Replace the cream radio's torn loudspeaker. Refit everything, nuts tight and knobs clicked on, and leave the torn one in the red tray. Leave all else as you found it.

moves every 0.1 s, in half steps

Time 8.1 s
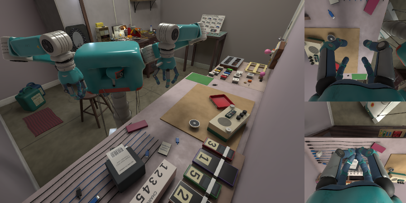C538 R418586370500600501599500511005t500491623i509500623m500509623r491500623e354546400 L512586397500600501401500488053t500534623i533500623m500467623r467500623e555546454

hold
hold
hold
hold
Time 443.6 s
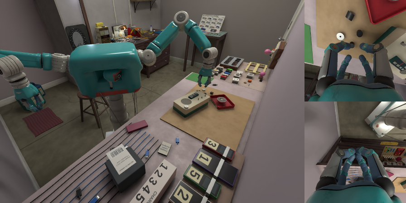C538 R357607377500600500599500516005t500491624i509500624m500509623r491500623e294555413 L585630466500600500556500417032t500523623i523500623m500477623r477500623e544539513

L535538554501416502500
L531534547501428502500
L524526537502442499500
L514514522502466499500
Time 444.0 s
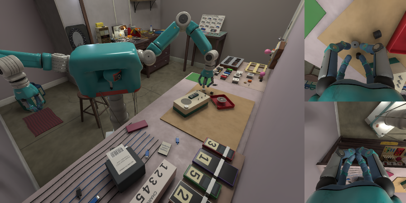C538 R357607377500600500599500516005t500491624i509500624m500509623r491500623e294555413 L591637475500600500589500454032t500523623i523500623m500477623r477500623e546539510

L505504509500486500500
hold
hold
L500498500
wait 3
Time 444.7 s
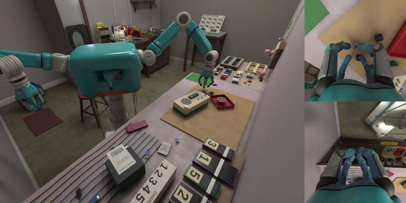C538 R357607377500600500599500516005t500491624i509500624m500509623r491500623e294555413 L591638476500600500590500456032t500523623i523500623m500477623r477500623e546540510

L497508499500506500500
L496518497500512500500
L498528496500512500500
L499534498501508497500
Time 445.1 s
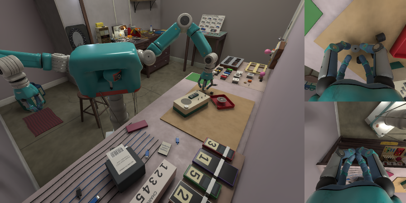C538 R357607377500600500599500516005t500491624i509500624m500509623r491500623e294555413 L591643475500600500587500450032t500523623i523500623m500477623r477500623e548541509

L500528500
L498518501
hold
hold
